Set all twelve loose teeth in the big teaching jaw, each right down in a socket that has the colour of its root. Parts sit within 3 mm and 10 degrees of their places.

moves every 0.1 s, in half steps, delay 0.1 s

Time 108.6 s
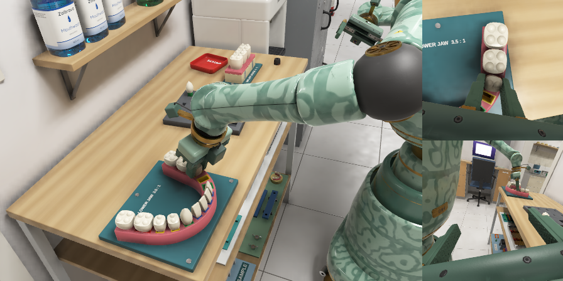C538 R601612505451510413418460541110e700610549 L483634397475594525570500571025e550553344

hold
L500500500
hold
L500494500
L500472500
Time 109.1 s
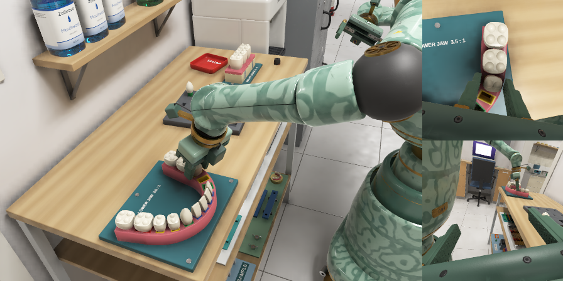C538 R601612505451510413418460541110e700610549 L483634397475594525570500571036e550553344

L503446503
L510430519500496500500e514498491
L517432541500494500500
L527460568500490498500
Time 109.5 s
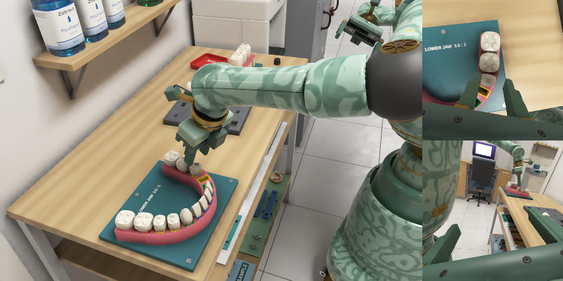C538 R601612505451510413418460541110e700610549 L484623400474594524569501572036e553552343

L536492589500486498500
L540508598500486498500
L540508598500486500500
L542510599500486500500
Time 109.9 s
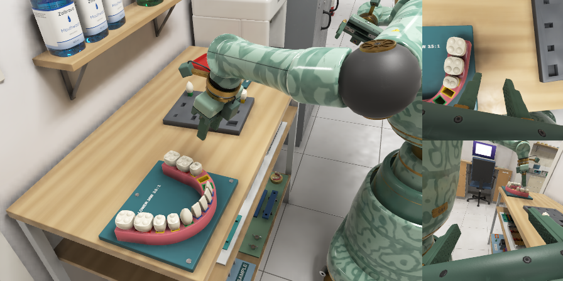C538 R601612505451510413418460541110e700610549 L491621418473594522562500578036e547553346

L542510599500484498503
L540508598500484498500
L541508596500486498500e437520573
L541508596500486498500e439520584
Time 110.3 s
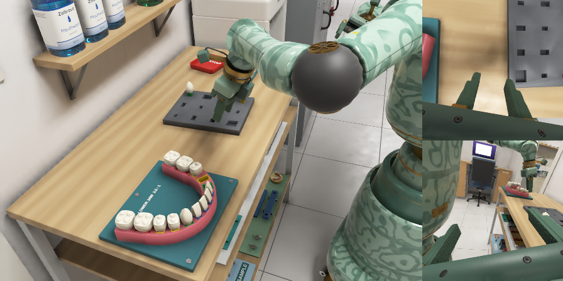C538 R601612505451510413418460541110e700610549 L500623438471594518553500585039e535557357

L540506598500486500500e441518593
L542508599500486498500e445518600
L540508598500486498500
L541508596499484498500
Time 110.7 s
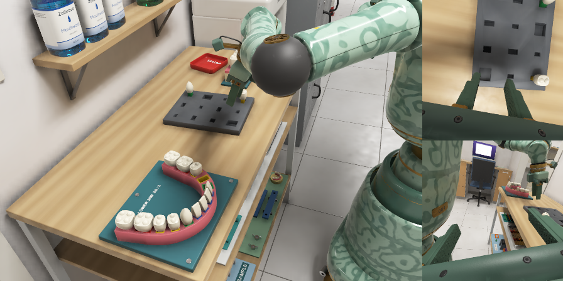C538 R601612505451510413418460541110e700610548 L509625459471594515544500590039e523561376

L540508592500486500500
L534506574500490500500
L524504553500492498500
L516502537500494498500
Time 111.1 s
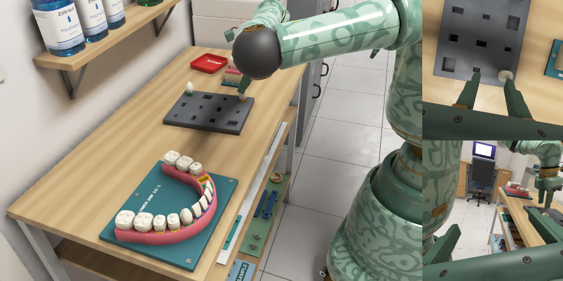C538 R601612506451510413418460541110e700610549 L516626476470595511536501593039e516565398

L512502526
L507500514
hold
hold
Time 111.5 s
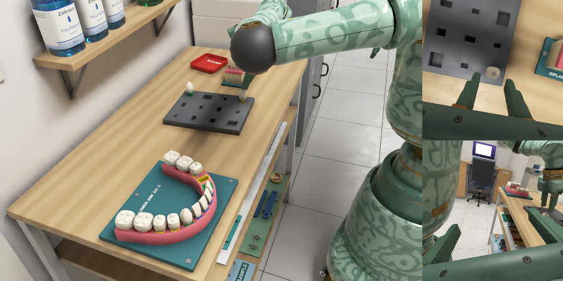C538 R601612506451510413418460541110e700610549 L518627481470595510534500594039e516566405

hold
hold
L491520504500498502500
L484542506
L486552505
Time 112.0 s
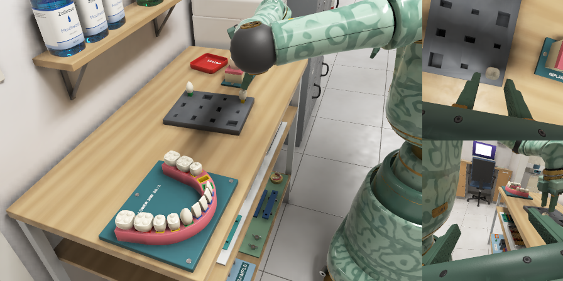C538 R601612505451510413418460541110e700610549 L517628481470595510533500594039e516566405

L493544502502500500500
L500528500
L502512499
L500502500
